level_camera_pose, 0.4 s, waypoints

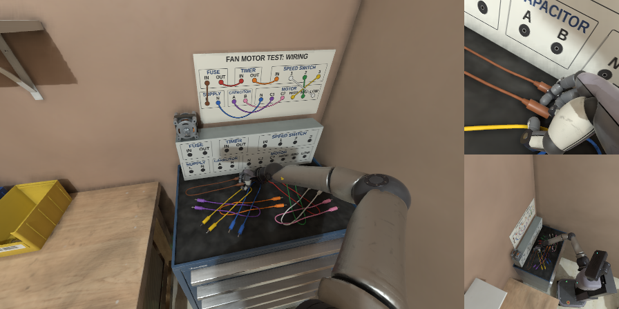R 35 570 520, -45 89 -10, -21 0 98, 11, tips 14 23 91, 14 57 91, 5 37 62, -9 34 56. Base. Head -32 37. Camera 1530, 0 61 79, 100 0 0
R509642380455589490479500598011t500500500i500500500m500500500r500500500 B500500500 E500500

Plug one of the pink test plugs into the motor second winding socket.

R509643380456589491479500598011
